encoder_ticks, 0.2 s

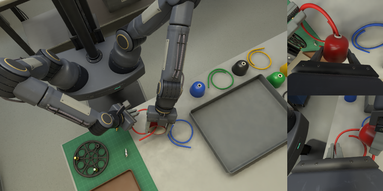R joints -21 44 6 103 27 42 74, 369 102 913, -25 59 -76, 92 39 0, 6. L joints 29 25 34 114 -27 25 -1, 484 159 929, 36 -36 -86, 38 90 -22, 74. Torso joints 488. Camera 678 89 1773, -40 8 -91, 34 94 -7
1808,2544,2120,3225,2354,2528,2895,6,2377,2331,2436,3348,1743,2336,2037,74,488

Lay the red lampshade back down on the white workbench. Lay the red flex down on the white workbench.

1794,2526,2117,3268,2408,2430,2943,3,2405,2393,2494,3281,1754,2410,1922,68,488
